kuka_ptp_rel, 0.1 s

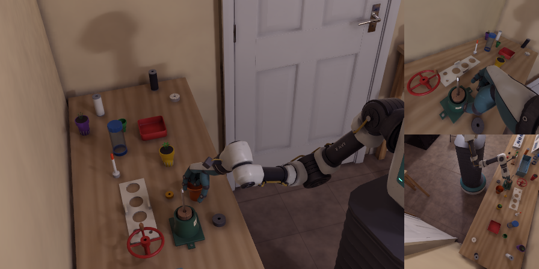R joints 16 25 108 -5 -89 82, 510 -421 995, 44 13 -89, 29 -96 0, 37, tips 15 11 124, 15 82 125, 6 43 74, -10 40 66, -22 39 59. Torso joints 391. Base. Camera 861 545 2097, -29 -71 -64, -91 42 -5

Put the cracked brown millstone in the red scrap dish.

PTP_REL {A1 0.28, A2 -1.32, A3 -2.51, A4 -1.20, A5 2.32, A6 0.08}
GRIP(37.3)
